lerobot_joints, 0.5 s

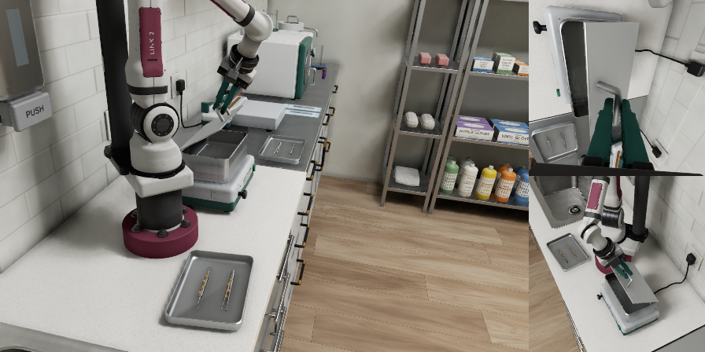R joints -3 -6 129 9 79 -76, 218 130 250, -13 47 -87, -63 64 44, 10. Camera -272 -819 587, 50 74 -44, 84 -54 5
{"j1.pos": -3.5, "j2.pos": -5.6, "j3.pos": 129.2, "j4.pos": 9.1, "j5.pos": 78.8, "j6.pos": -75.8, "grip.pos": 12}

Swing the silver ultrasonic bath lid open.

{"j1.pos": -39.4, "j2.pos": -21.7, "j3.pos": 132.5, "j4.pos": -2.6, "j5.pos": 67.5, "j6.pos": -29.5, "grip.pos": 0}
